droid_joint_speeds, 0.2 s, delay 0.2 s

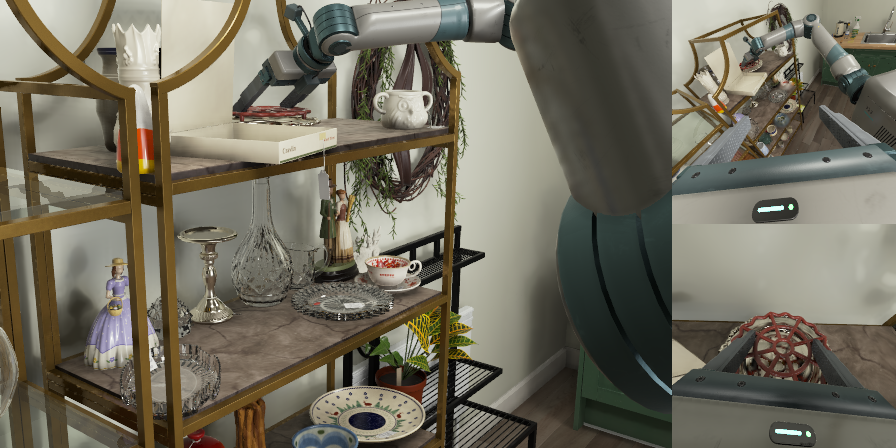R joints -9 115 5 93 61 -61 -104, 597 -807 419, 47 -68 -56, -82 -58 1, 105. L joints 94 30 -31 103 -56 85 -7, 454 35 625, -12 -87 -48, -99 16 -5, 128. Torso joints 856. Camera 633 686 541, -12 -97 -23, -99 12 1

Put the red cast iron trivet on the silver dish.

[-0.02, -0.02, -0.01, 0.04, -0.05, 0.00, 0.07, 0.28, 0.00, 0.00, 0.00, 0.00, 0.00, 0.00, 0.00, 0.00, 0.000]
